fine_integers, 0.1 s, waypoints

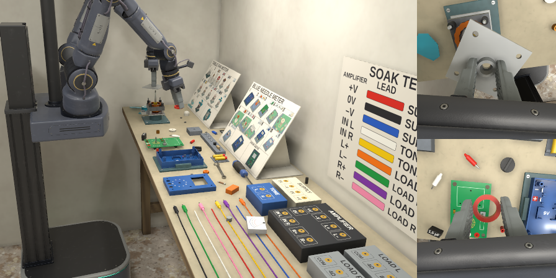R 438 -231 193, 27 3 -96, 10 -100 0, 35. L 431 148 198, 0 0 -100, -31 -95 0, 23. Base. Camera -75 -1843 646, 35 87 -34, 93 -36 3
43824,-23070,19298,-30924,-1523,-4324,3488,43052,14848,19770,-31008,4894,-30,2293,0,0,0

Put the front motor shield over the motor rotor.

43800,-23014,19324,-30943,-1418,-4279,117,43942,15254,19354,-31323,2070,-2,0,-7,-31,4
